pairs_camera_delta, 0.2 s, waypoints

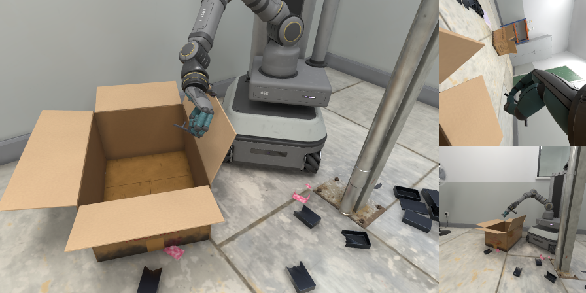R -58 -21 661, -30 95 7, 49 22 -84, 0, tips 15 31 90, 16 43 92, 5 38 54. Camera 784, 3 -81 -59

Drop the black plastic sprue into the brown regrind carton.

position x=-43 y=+4 z=+63 rotation rx=+6.2 ry=-6.1 rz=+0.6 thumb thumb_x=+1 thumb_y=+4 thumb_z=-3 index index_x=+1 index_y=-3 index_z=-3 middle middle_x=+0 middle_y=+0 middle_z=+0
